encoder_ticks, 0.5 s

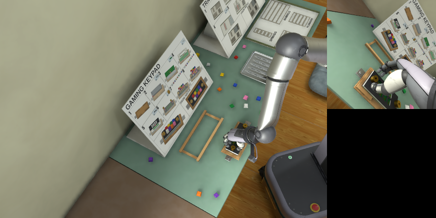R joints 131 -3 33 106 95 56 -43, 487 -37 52, 0 0 -100, 69 -72 0, 28, tips 12 19 104, 20 60 105, 5 59 105, -8 34 55. Torso joints 745. Base. Camera 776 497 1312, -5 -53 -85, -96 25 -10
3538,2012,2418,3253,3134,2687,1561,28,12,19,104,20,60,105,5,59,105,-8,34,55,745,0,0,2048

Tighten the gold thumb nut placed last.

3594,2046,2449,3265,3177,2720,1503,27,12,19,104,20,60,105,5,59,105,-8,34,55,745,0,0,2048
